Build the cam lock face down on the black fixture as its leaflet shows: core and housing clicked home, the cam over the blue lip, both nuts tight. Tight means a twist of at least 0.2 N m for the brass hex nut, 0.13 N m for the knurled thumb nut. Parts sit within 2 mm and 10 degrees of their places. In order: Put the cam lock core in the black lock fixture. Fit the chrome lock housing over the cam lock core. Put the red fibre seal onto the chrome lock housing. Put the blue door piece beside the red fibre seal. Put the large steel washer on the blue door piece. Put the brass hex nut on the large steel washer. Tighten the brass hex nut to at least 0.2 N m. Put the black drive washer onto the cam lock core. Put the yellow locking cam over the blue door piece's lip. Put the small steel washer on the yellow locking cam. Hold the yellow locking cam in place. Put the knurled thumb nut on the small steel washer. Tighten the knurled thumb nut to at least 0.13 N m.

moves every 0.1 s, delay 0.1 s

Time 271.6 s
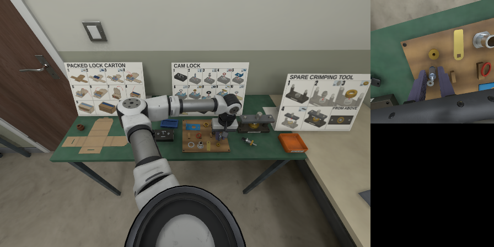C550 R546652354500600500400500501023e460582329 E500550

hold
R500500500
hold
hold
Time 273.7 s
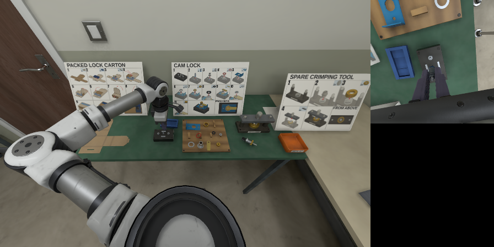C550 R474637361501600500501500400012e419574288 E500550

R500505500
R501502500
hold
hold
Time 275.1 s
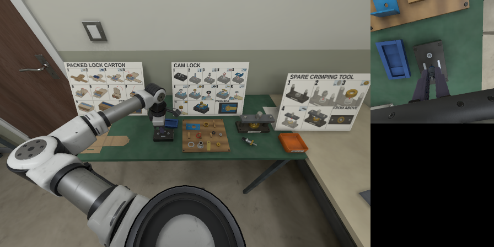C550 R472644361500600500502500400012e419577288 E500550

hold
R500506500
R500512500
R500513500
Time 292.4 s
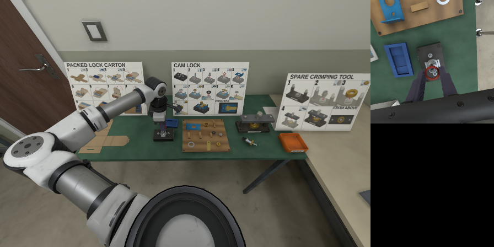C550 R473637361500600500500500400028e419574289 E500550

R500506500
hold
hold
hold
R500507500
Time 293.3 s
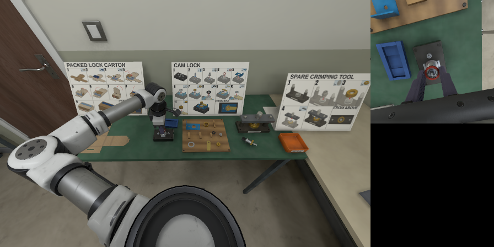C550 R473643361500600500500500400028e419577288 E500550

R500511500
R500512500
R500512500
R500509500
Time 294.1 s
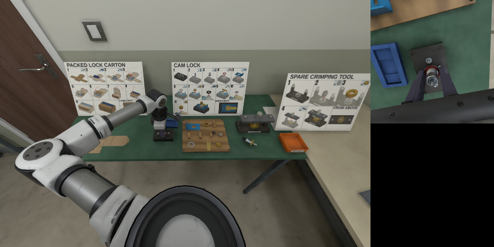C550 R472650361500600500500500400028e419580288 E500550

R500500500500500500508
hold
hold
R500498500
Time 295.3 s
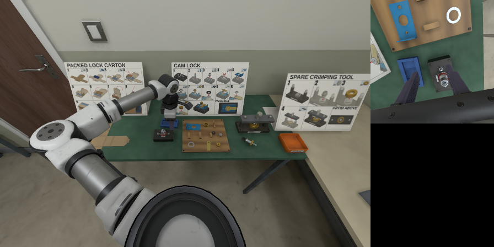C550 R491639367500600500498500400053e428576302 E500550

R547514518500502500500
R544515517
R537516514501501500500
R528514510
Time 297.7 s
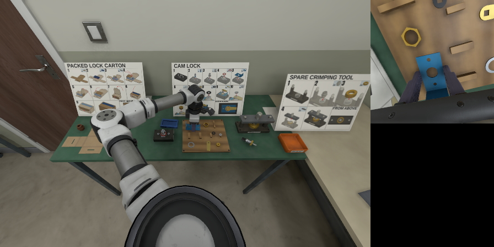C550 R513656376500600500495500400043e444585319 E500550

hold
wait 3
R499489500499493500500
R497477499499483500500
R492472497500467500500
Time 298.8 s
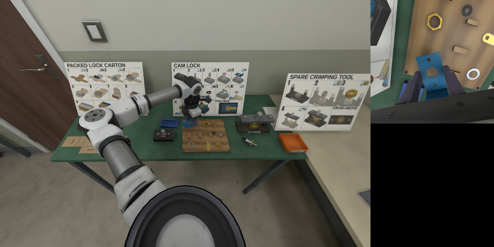C550 R508644374500600500556500417043e439579315 E500550

R477488491500444500500e484493483
R476491491499444501500e485495484
R476491491499444501500e485497482
R475492490500444500500
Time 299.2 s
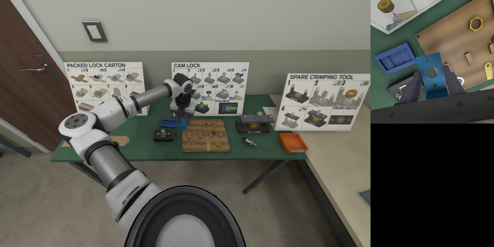C550 R496639370500600500600500494043e430577306 E500550

R475494490500445500500
R475495490500445500500
R475496491499444501500
R474497490499444501500
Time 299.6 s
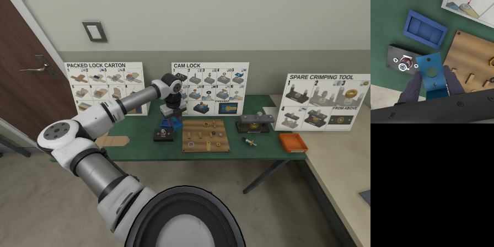C550 R486636365500600501573499569043e424576297 E500550

R474499490499446501500
R475503490500455500500
R478507492500466500500e490508482
R487510495500481500500e494509489
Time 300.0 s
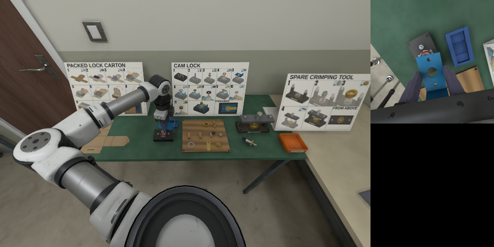C550 R476636362500600500516500599043e420575291 E500550

R496509498
R500505499
R500502500
hold
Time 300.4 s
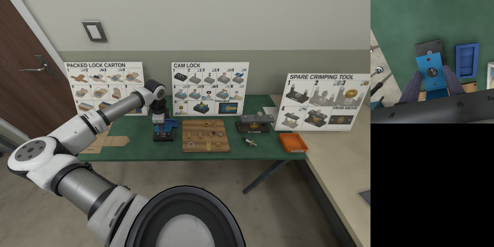C550 R473640361500600500499500600043e419577288 E500550

hold
hold
R500506500501500501500
R500513500502500502500
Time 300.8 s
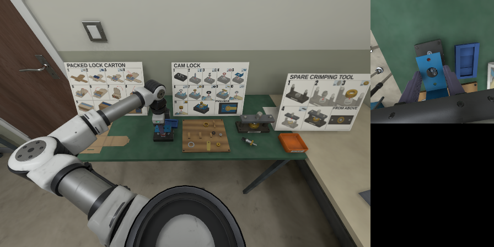C550 R473641361499600501499499600043e419578288 E500550

R501513500
R500508500
R500506500
R500507500
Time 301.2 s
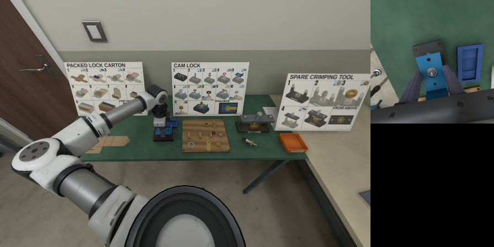C550 R473645361498600502499498600043e419579288 E500550

R500508500
R500508500
R500507500
R500506500
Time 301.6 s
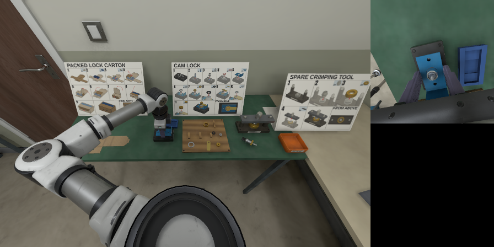C550 R473648361498600502499498600043e419581288 E500550

R500505500
R500503500
R500501500
hold
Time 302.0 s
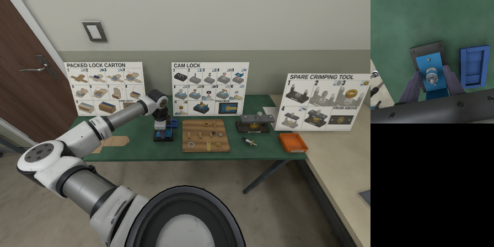C550 R473650361498600502499498600043e419582288 E500550

hold
R500501500500500500510
R500501500500500500507
hold
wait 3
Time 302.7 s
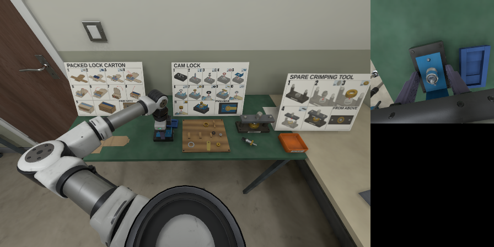C550 R473650361498600502499498600053e419582288 E500550

R500491500
R500477500
R508469497500502500496
R523471491499505500500
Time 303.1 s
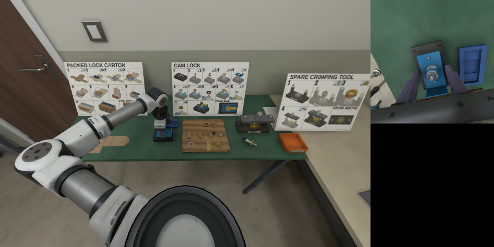C550 R473644361498600502499498600046e419578288 E500550

R538483486499508500496
R549499482499510499500
R553512480499511499500
R553520480499511499500e515516525
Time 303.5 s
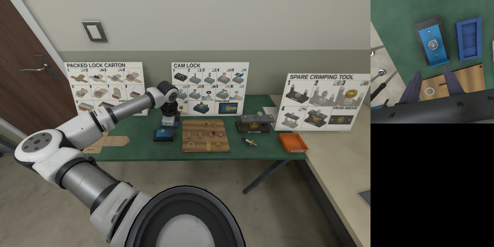C550 R487639355499600501510499600042e422576293 E500550

R546523482499510499500
R536524486499508499500
R523518491
R510509496
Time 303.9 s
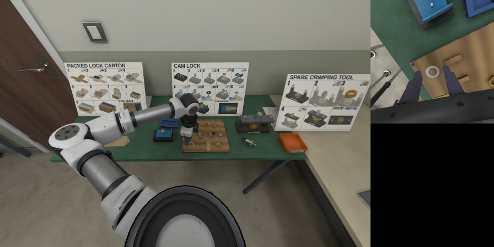C550 R508649347500600500525500597042e429583304 E500550

R502502499500501500500
hold
hold
R500506500
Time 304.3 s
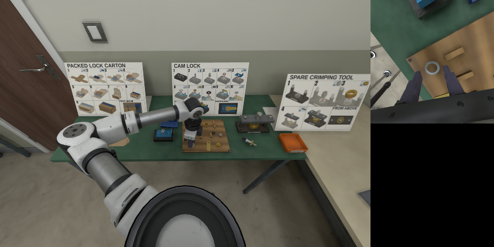C550 R509651347500600500526500597042e430583304 E500550

R500512500
R500513500
R500510499
R500507500
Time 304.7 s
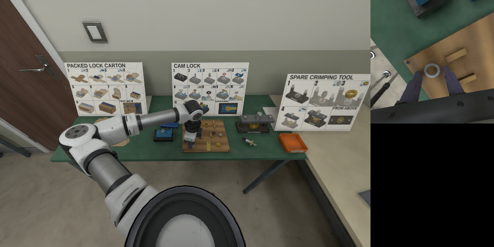C550 R509655347500600500526500597042e430586304 E500550

R500505500
hold
hold
hold
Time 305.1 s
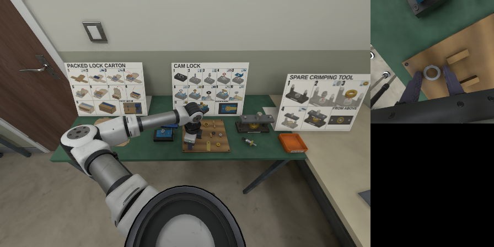C550 R509656347500600500526500597042e430586304 E500550

R500501500500500500460
R500501500500500500460
R500501500499500500460
hold
R500501500500500500468
R500501499500500500500
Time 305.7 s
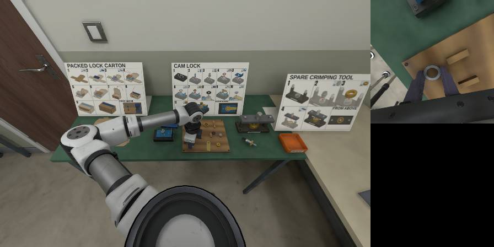C550 R509656347500600500526500597032e430586304 E500550

hold
hold
R499487500
R495473502
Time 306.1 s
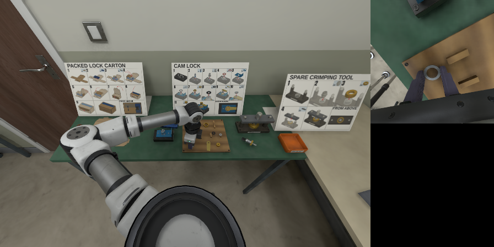C550 R509656347500600500525500597032e430585304 E500550

R482465507
R468466512
R457471517
R451478519
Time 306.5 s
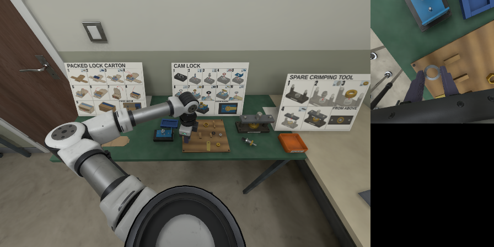C550 R499642350500600500526500597032e424577297 E500550

R449486519e487495477
R450491519
R458500516
R469506512
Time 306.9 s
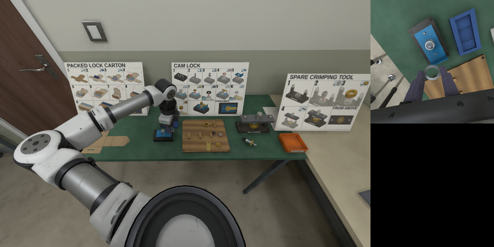C550 R479636358500600500526500597032e420575289 E500550

R484510506
R494509502
R499506500
hold
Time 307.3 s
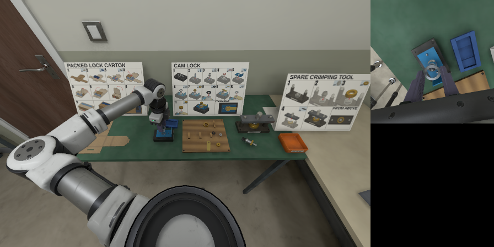C550 R472640361500600500526500597032e419577288 E500550

hold
hold
R501507500
R501513500
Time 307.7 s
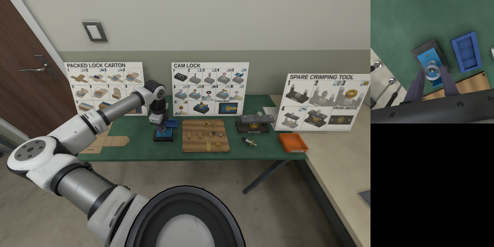C550 R472641361500600500526500597032e419577288 E500550

R501513500
R500509500
R500508500
R500509500
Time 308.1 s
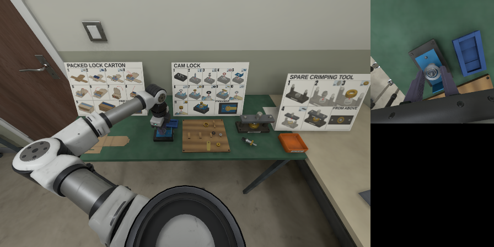C550 R473645361500600500526500597032e419580288 E500550

R500509500
R500509500
R500507500
R500505500
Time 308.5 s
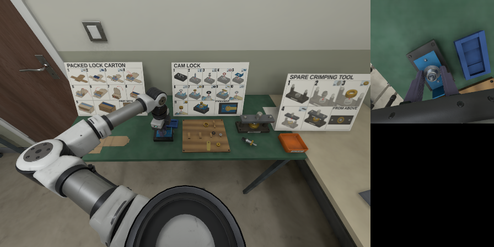C550 R473649361500600500526500597032e419581288 E500550

hold
R500501500
hold
hold
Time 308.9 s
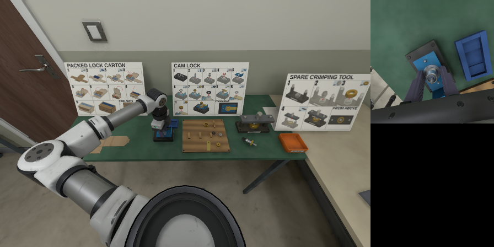C550 R473650361500600500526500597031e419582288 E500550

R500500500500500500510
R500500500500500500508
hold
hold
hold
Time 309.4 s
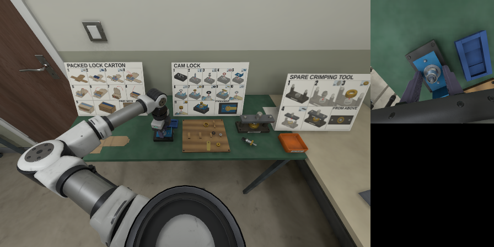C550 R473650361500600500526500597041e419582288 E500550

hold
R500493500
R500479500
R508471503500503500500
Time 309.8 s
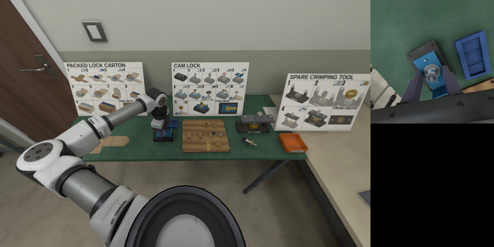C550 R473648361500600500526500597039e419581288 E500550

R522472507500508500500
R536481512500513500500
R547492516500517500500
R553502517500519500497e527505541
